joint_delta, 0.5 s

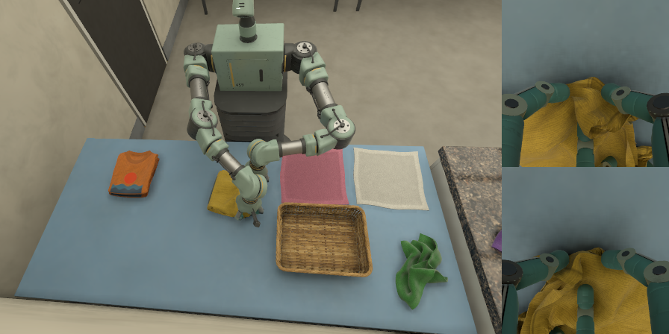R joints 94 -9 -115 44 -106 100 -62, 603 12 825, 0 -17 -99, -14 -98 17, 38, tips 0 -27 146, 23 13 147, -23 13 147. L joints 84 24 -91 103 -122 93 140, 471 26 826, 0 -19 -98, 3 98 -19, 37, tips 0 27 147, 23 -13 147, -23 -13 147. Torso joints 282. Base. Camera 968 128 1835, -49 -10 -87, -8 99 -7

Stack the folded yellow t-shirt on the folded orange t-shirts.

R492500499497498493502500t500501500i500500500m500500500 L489499496496492492501501t500500500i500500500m500500500 B500500500
